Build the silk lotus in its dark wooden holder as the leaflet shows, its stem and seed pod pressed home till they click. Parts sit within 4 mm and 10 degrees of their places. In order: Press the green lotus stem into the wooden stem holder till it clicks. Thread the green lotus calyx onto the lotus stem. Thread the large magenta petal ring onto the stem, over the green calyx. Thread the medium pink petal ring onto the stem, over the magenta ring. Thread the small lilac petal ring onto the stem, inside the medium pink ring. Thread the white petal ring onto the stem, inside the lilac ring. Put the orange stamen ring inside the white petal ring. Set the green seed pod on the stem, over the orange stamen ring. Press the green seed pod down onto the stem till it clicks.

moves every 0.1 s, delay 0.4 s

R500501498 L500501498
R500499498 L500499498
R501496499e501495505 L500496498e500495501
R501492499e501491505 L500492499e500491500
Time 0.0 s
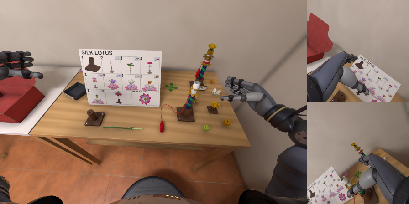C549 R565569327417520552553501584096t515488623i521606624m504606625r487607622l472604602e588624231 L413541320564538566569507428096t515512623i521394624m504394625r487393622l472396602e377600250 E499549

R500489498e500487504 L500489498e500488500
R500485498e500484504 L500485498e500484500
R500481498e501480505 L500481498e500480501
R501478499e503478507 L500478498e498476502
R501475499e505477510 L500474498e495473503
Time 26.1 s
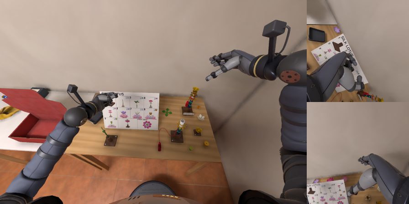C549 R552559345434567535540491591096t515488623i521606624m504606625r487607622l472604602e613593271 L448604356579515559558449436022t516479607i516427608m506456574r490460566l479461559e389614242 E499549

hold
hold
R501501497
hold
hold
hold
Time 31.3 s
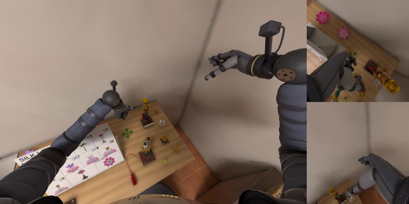C549 R552560348435567535540491591096t515488623i521606624m504606625r487607622l472604602e612594275 L462641353561573529577436498022t516479607i516427608m506456574r490460566l479461559e404611277 E499549

L490540492491496515500
L487540493492496516500
L486540494493496517500e522500509
L486539494493496516500e525499511
L487536494493497515500
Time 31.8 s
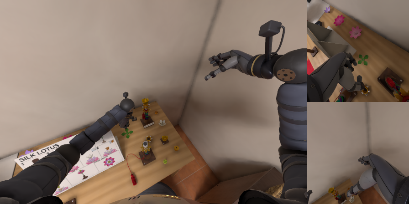C549 R552560348435567535540491591096t515488623i521606624m504606625r487607622l472604602e612593275 L458665347537592515590461517022t516479607i516427608m506456574r490460566l479461559e414613281 E499549

L490526496495498511500
L494516497497498507500
L497507498499499504500
hold
L499500500
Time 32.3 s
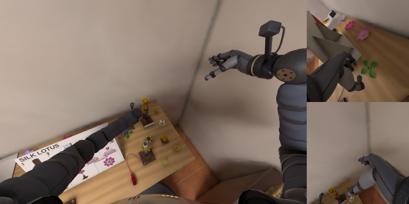C549 R552560348435567535540491591096t515488623i521606624m504606625r487607622l472604602e612594275 L450687343507600503596493527022t516479607i516427608m506456574r490460566l479461559e428614286 E499549

hold
hold
hold
L501500500
hold
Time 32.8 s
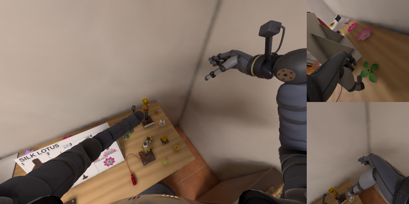C549 R552560348434567535540491591096t515488623i521606624m504606625r487607622l472604602e612594276 L448692342500600500596500528022t516479607i516427608m506456574r490460566l479461559e433614287 E499549

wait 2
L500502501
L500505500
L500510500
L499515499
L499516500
